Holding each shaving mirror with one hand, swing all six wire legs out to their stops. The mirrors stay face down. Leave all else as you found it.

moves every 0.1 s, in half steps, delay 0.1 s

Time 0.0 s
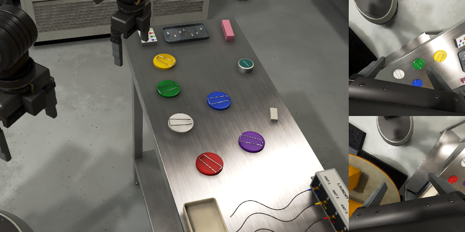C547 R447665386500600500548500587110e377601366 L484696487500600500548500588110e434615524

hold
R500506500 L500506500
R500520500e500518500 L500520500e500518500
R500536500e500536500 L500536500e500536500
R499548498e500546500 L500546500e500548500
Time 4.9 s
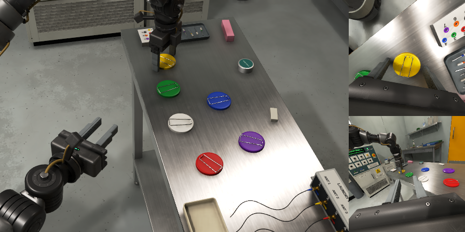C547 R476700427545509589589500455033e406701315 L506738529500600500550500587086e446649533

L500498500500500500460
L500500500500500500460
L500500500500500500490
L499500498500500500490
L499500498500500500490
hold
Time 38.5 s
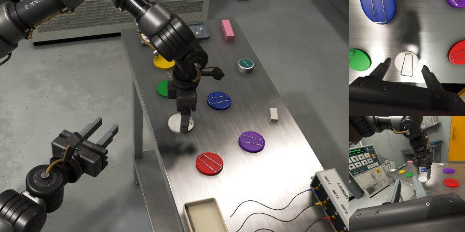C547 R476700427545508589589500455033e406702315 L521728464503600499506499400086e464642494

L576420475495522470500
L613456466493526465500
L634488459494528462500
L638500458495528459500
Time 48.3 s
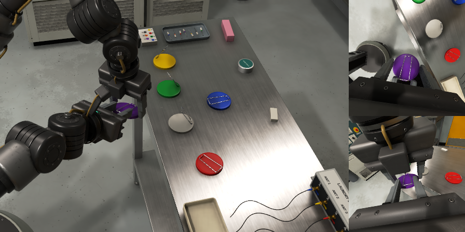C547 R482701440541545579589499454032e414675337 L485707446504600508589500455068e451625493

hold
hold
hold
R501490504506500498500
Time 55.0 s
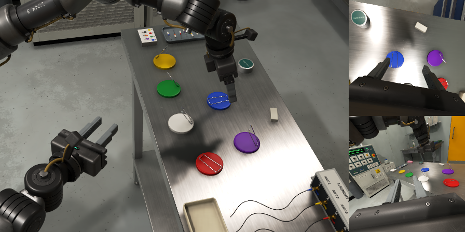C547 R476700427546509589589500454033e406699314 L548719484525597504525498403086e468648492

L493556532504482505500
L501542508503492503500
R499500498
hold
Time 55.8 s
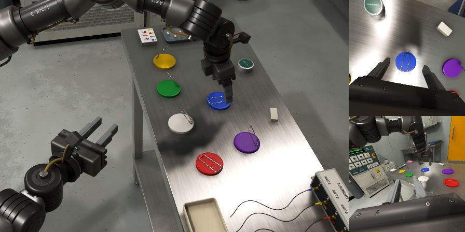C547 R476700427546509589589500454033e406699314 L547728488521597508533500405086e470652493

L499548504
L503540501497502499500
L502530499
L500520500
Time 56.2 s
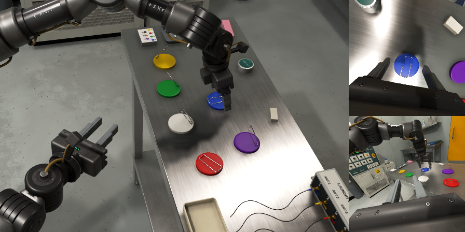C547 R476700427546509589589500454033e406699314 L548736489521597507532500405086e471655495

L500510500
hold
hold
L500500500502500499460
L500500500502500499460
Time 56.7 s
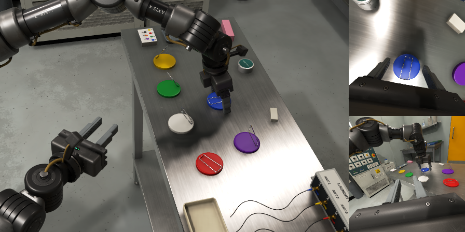C547 R476700427546509589589500454033e406699314 L548738489522597507532499405086e471657496

L499500498500500500460
L499498498500500500460
L500498500500500500460
L500498500500500500490
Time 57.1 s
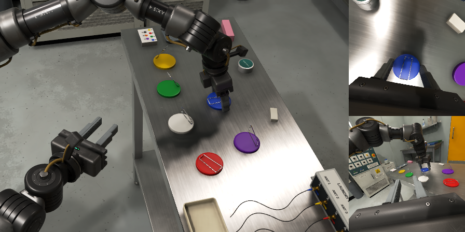C547 R476700427546509589589500454033e406699314 L548738489522597507532500405068e472657496

L498500501500500500490
L498500501500500500490
hold
L500498500
hold
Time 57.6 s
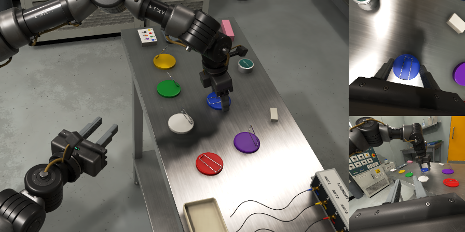C547 R476700427546509589589500454033e406699314 L548738489522597507532500405068e471657496

hold
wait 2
R500498500 L497472499
R501496502498500501500 L492444496498496501500
R499494503496500501500 L479412488497488503500e484460490
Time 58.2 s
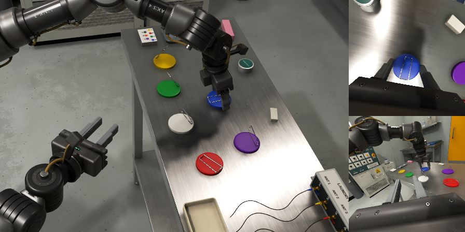C547 R476700427545509589589500454033e407699315 L547733489522597507533499405068e470654495

R498494501494500502500 L464400478495480504500
R500496500494500502500 L438412459494472506500
R501496502493500504500 L414438442494468506500
R501496502493500504500 L398462432494464508500e461448521
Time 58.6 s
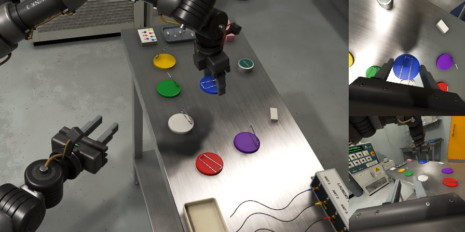C547 R476699427545514588589500454033e407695315 L536716481518598506549497413068e465644497

R501494502493500504500 L393476430492462509500e461448515
R501494502493500504500 L391484428493460511500e467458509
R501494502492500502500 L392484426493462511500e470462504
R501496502492500502500 L392484426493462511500e472464498
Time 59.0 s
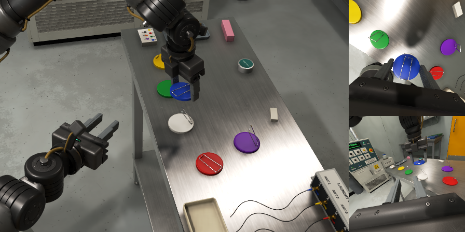C547 R476698428545519587589500454033e408691316 L517712468512599506568496427068e459636499

R501496502493500504500 L390482426495462510500
R500496500493500504500 L392484428496466508500
R501494502494500502500 L399484430496470508500
R501496502494500502500 L413488440496476508500
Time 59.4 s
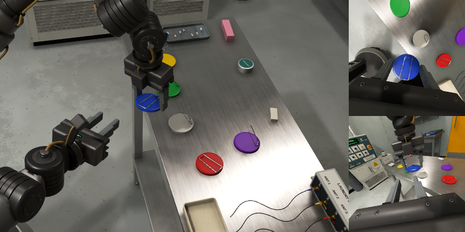C547 R476697428544524586589500455033e408687317 L496709453506600505584498446068e454630499

R501496502 L435490456497484505500
L463496476
L486498490
hold
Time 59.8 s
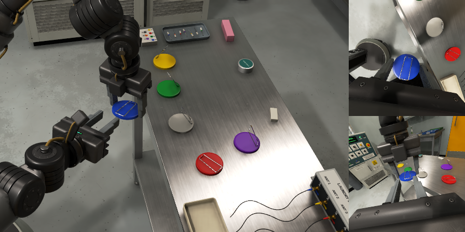C547 R476696428544526586589500455033e408684318 L485707446503600504589499454068e452627497

hold
hold
R509506522
R520514542498500501500
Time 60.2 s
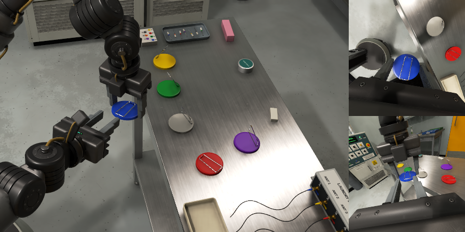C547 R477696429544526586589500454033e408684318 L485707446503600504589499454068e452627497

R525518553
R524516547
R514516531500500500500
R504518513
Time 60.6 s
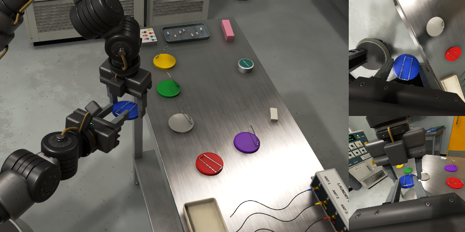C547 R482700439544527586589500455033e413686329 L485707446503600504589499454068e452627497

R501514502
hold
hold
R497502499500500500467
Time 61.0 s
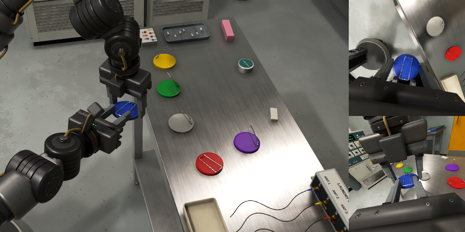C547 R482702439544527586589500455033e413687330 L485707446503600504589499454068e452627497

hold
R499502498
hold
hold
hold
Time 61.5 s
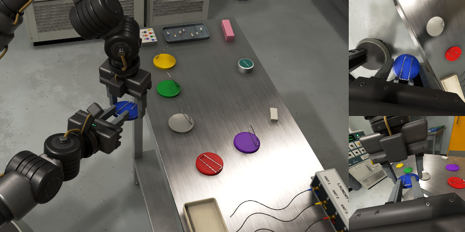C547 R482702439544527586589500455025e413687329 L485707446503600504589499454068e452627497

R503484503504500499500
R504470507511500494500
R506458513520500489500
R507460517525500488500
R511462520529500486500
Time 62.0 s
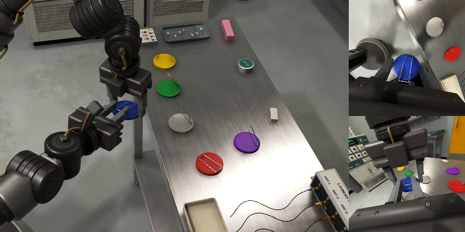C547 R482698440544520587589500455025e413689330 L485707446503600504589499455068e452627497

R513468521529500484500
R514474523527500485500
R512478525524502488500
R512482524515502493500
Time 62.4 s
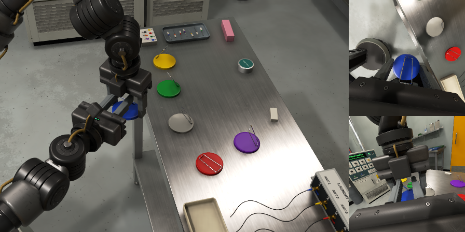C547 R485692445544498590590500456025e414701334 L485707446503600504589499454068e452627497

R511488520
R506492511
L497500499
R501496502
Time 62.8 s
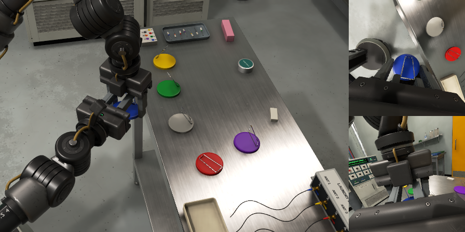C547 R486690448545494589589500455025e415701337 L485707446503600504589499454068e452627497

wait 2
R501496502501500497510
R501496502501500497508
hold
R499498503502500499500
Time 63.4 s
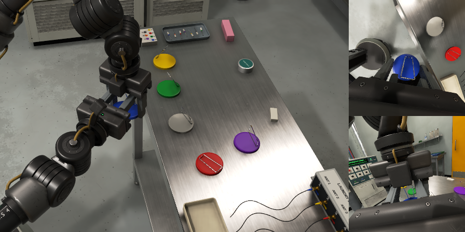C547 R486690448545493589589499455033e415701337 L485707446503600504589499454068e452627497

R491498486
R478498459500500500500
R465506431493500504500 L511500507500502500500
R458522415486500509500 L532504521502506499500
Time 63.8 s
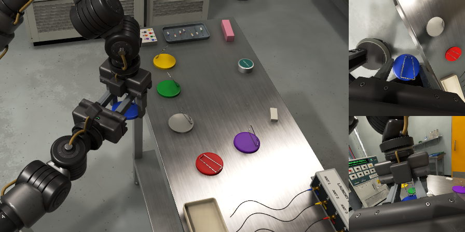C547 R484690443545493589589500455033e414702333 L485707446503600504589499454068e452627497

R459538419480500511500 L559510540501514497500
R466552435480500511500 L584514559503524495500
R478544459487500506500 L601516570504530492500e516524512
R489526480 L609518576503536491500e519524506
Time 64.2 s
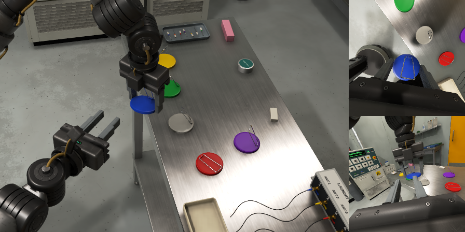C547 R476698427546508589589500454033e407699315 L501710457505600504581498441068e454630498

R498508494498498501500 L608518574505538490500e519522500
L606516575507540489500
L608514574507540489500
L608514574508540491500
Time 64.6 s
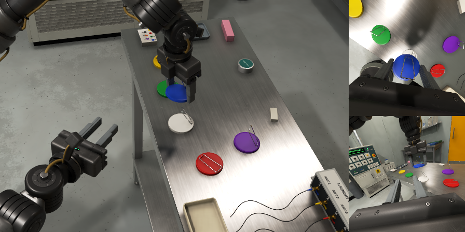C547 R475700427545508589589500455033e406699314 L523713472512599505561497421068e459635497

L605524571508538491500
L602538570510538491500
L586560558508532491500
L558580538506526492500
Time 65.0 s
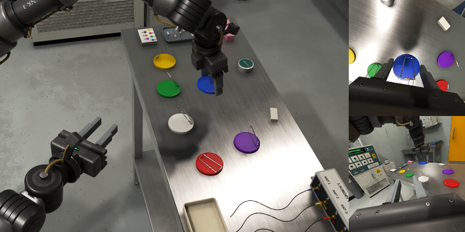C547 R476700427545509589589500455033e406699314 L541719485518598507541499409068e464641493

L534584521504518494500
R498500501 L515570508
L506548498
L501532497
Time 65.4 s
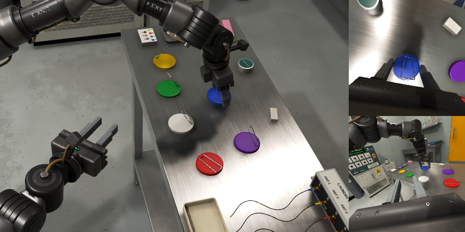C547 R476700427545509589589500455033e406699314 L547735489521598507532500405068e470651493

L500518500500502500514
hold
hold
hold
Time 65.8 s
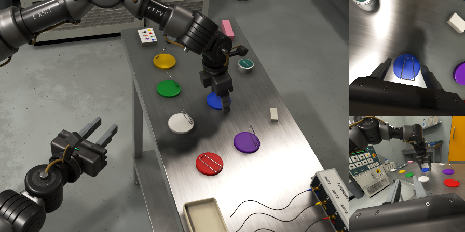C547 R475700427545509589589500455033e406699314 L548738489521597507531500405082e471654494

hold
hold
L497472499
L495442497499496498504
L491418490491476497500
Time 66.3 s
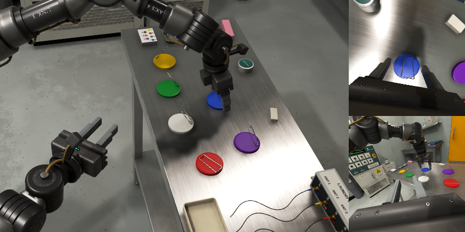C547 R476700427545509589589500455033e406700314 L547733489522597507532500405082e469651493

L488412481484454497500
L488424462478440497500
L485448442477434499500
L485474427475430500500
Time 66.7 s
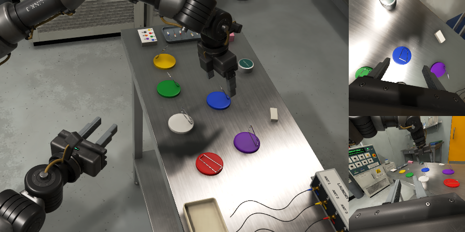C547 R475700427545508589589500455033e406700314 L545718482522597502565486425086e466645493

L485488421473430500500
L485498423473430502500e508516499
L486498425472428503500
L488500424472428505500
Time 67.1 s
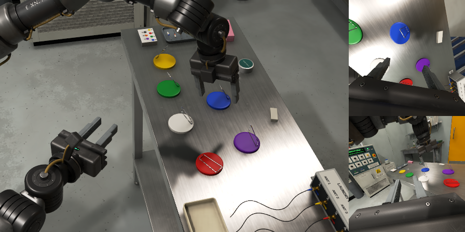C547 R475700427545508589589500455033e406699314 L542716468523597495590477463086e467645492

L487498427472430505500
L485498423473430507500
L485498423471428509500e505506484
L487500420471430509500
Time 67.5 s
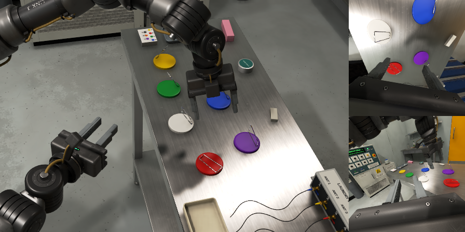C547 R475700427545509589589500455033e406700314 L539716450523596487595480522086e469648490

L486502418472432511500
L487516420474436511500
L491534425476440512500
L497550451482456508500
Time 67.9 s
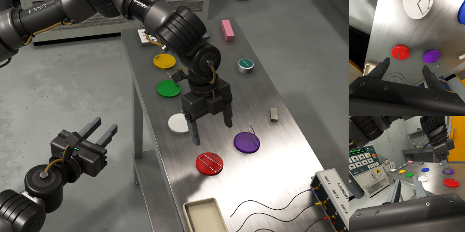C547 R475700427545508589589500455033e406700314 L537719434524595481575494565086e472652485

L503552476487474506500
L502536493492488502500
hold
hold
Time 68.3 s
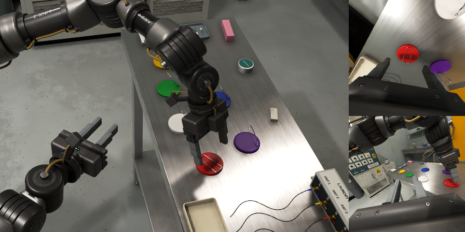C547 R476700427545509589589500455033e406700314 L538727431524595478567500574086e474657486

hold
L500500500
L501504502
L502520499
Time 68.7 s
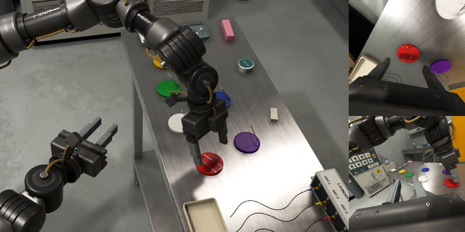C547 R475700427545508589589500455033e406700314 L538727431524595478567500574086e474657486

L503538497
L503546497500498500500
L503542497
L501530497
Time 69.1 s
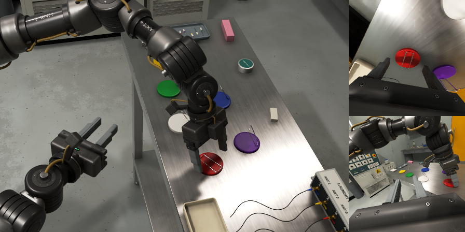C547 R476700427545509589589500455033e406700314 L538734430524595478566500575086e475661486

L501522497
hold
hold
L500500500500500500460
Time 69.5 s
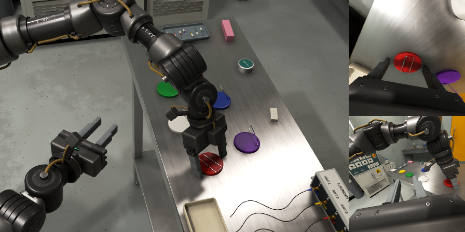C547 R475700427545508589589500455033e406700314 L539738430524595478566500575086e476663486

L500500500500500500460
L500500500500500500460
L500500500500500500460
L500500500500500500490
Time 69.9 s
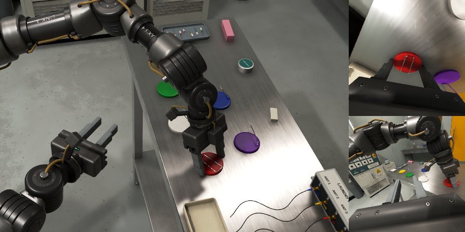C547 R475700427545508589589500455033e406700314 L539738430524595478566500575068e476663486

L500500500500500500490
L498500501500500500490
hold
hold
L500500500
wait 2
R500500500 L498476501500502500500
L495448504503506501500
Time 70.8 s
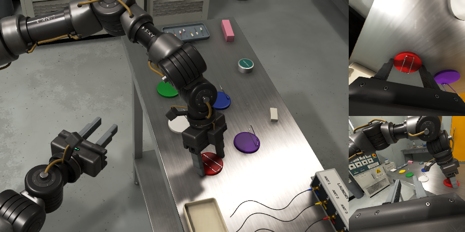C547 R475700427545508589589500455033e406700314 L538738430524595478566500575068e476663486

R498502501502500499500 L490418508504520501500
R497502499 L482404508509536501500
R497502499504500499500 L468402510511550503500
R499500498 L448416515511556503500
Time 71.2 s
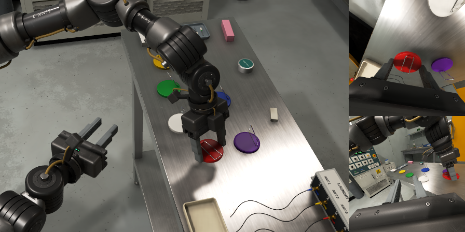C547 R475700427545508589589500455033e406701314 L536721432520596478579498562068e471651484

R499502498504500499500 L428440517509560503500
L413464522508560504500
R498502501503500497500 L404482523506562504500
R500502500 L400488522504564505500
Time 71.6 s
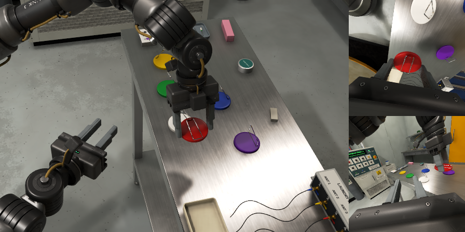C547 R475700426545505589589500455033e406703314 L521710435509597478597496524068e465642492

R499502498504500499500 L399492520502564506500
R499500498504500499500 L397492521502562506500
L395492521499558504500e468480550
R500502500502502499500 L397490521497552505500
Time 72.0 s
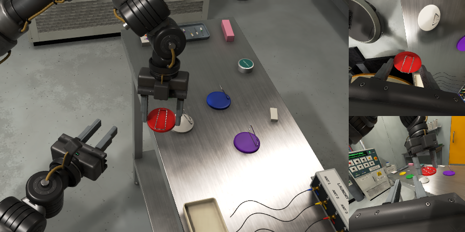C547 R475701426545502589589500455033e405705314 L501708439497598478598499480068e459638503

R500502500502502499500 L411492518497540505500
R498504501502500499500 L433494515499528503500
R499502498 L463498508499516503500
hold
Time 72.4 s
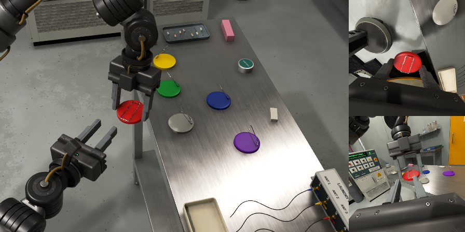C547 R475701426545501589589500455033e405706314 L485707442490597478590500457068e455637509

hold
hold
hold
R512498524
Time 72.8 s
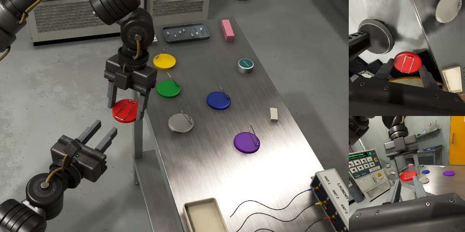C547 R475701426545501589589501455033e405706314 L484707443488597478589500455068e455637510

R523500545501500497500
R529500556
R527502550
R517506534500502500500
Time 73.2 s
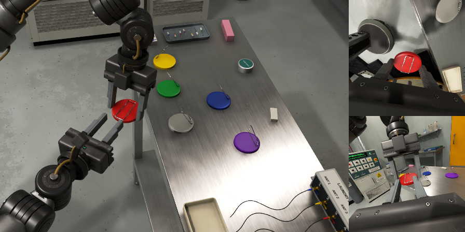C547 R480701435545500589589500455033e410706324 L484707443488597478589500455068e455637510

R507514517 L497498499
R504514505
hold
R500502500
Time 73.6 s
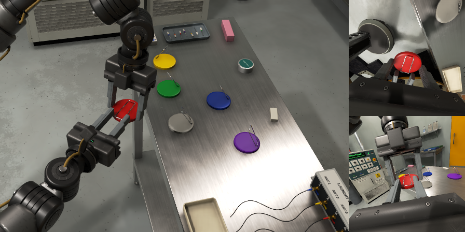C547 R482704438546500589589500454033e411708327 L484707443489597478589500455068e455637510

hold
R497500499500500500467
hold
hold
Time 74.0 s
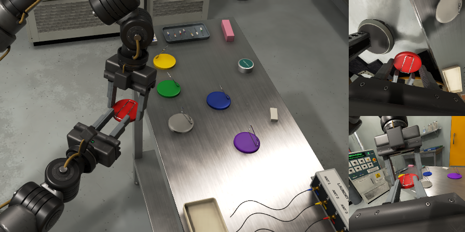C547 R481704438546500589589500454027e411708326 L484707443489597478589500455068e455637510

hold
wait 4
R502482499
R503464501
R505446509
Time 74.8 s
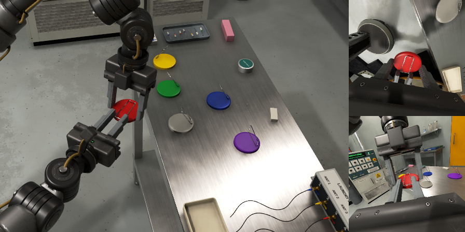C547 R481702438546501589589500454025e411705326 L484707443489597478589500455068e455637510

R507446517
R512452524
R514460525
R512472524
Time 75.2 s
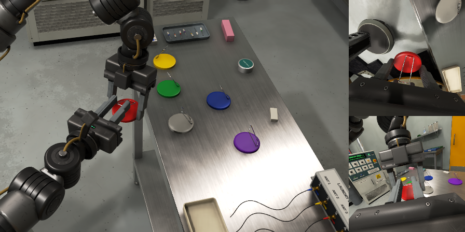C547 R483692442546501589589500454025e413699331 L484707443489597478589500455068e455637510

R509482516
R505490509
hold
hold
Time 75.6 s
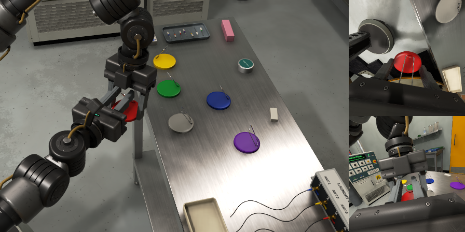C547 R485690444546501589589500454025e414697333 L484706443488597478589501455068e455637510

R500496500502500499510
R500496500502500499508
hold
hold
R497500497
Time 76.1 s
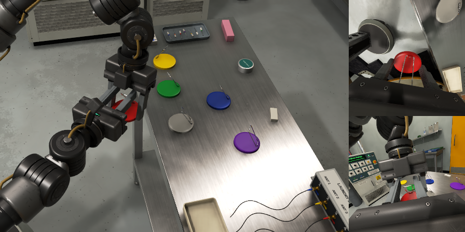C547 R485689444546501589589500454033e414697333 L484707443488597478589500455068e455637510

R486500477
R474504452e483498447 L504500499
R465518431494500502500e472498425 L521504493502490499500
R461532424491500505500e469496424 L544508488503478497500
